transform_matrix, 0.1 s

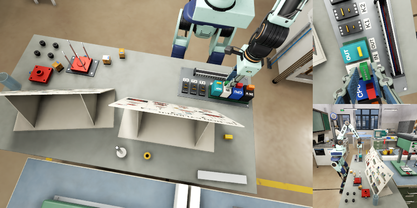R 396 98 107, -1 0 -100, -100 0 1, 28. Base. Camera 848 -194 778, -39 -1 -92, -16 98 5
matrix: 0.003 -1.000 -0.009 0.396 -1.000 -0.003 0.003 0.098 -0.003 0.009 -1.000 0.107; gripper: 0.028
base: 0.000 0.000 0.000

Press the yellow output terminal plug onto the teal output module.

matrix: 0.003 -1.000 -0.009 0.396 -1.000 -0.003 0.002 0.098 -0.002 0.009 -1.000 0.113
